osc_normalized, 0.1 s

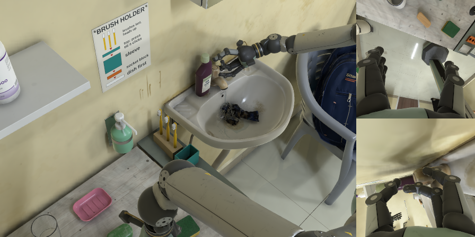R 724 -380 187, 67 67 -32, -23 -23 -95, 8, tips 0 -42 145, 23 23 147, 0 -16 121, -23 23 145. L 458 445 340, 0 0 -100, 0 -100 0, 126, tips 0 76 145, 23 -74 147, 0 -74 147, -23 -74 147. Base. Camera 233 755 1259, 34 -57 -75, -85 -53 1

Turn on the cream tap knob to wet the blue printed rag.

[0.000, 0.000, 0.000, 0.000, 0.000, 0.000, 0.85, 0.000, 0.000, 0.000, 0.000, 0.000, 0.000, 0.000, 0.000, 0.000, 0.000, 0.000, 0.000, 0.000, 0.000, 0.000, 0.000, 0.000, 0.000, -1.00, 0.000, 0.000, 0.000, 0.000, 0.000, 0.000, 0.000, 0.000, 0.000, 0.000, 0.000, 0.000, 0.000, 0.000, 0.000]
